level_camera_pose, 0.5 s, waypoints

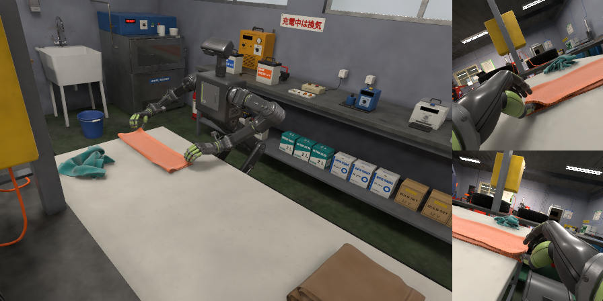R -474 723 1551, -5 63 -78, -51 -69 -52, 19, tips 15 30 124, 21 64 125, 4 64 126, -12 65 122, -28 67 109. L -134 716 1221, -70 67 -23, 50 70 51, 19, tips 15 -30 124, 21 -64 125, 4 -64 125, -13 -65 122, -28 -67 109. Base. Camera 1549, 4 47 88, 100 -8 0
R381681638495563422449431448019t500500500i500500500m500500500r500500500l500500500 L466679555430567477550570551019t500500500i500500500m500500500r500500500l500500500 B500500500

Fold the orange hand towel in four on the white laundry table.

R381680643495563422449431448035t500491500i500508500m500509500r500509500l500508500 L472677555430567476550570551035t500508500i500491500m500492500r500492500l500491500
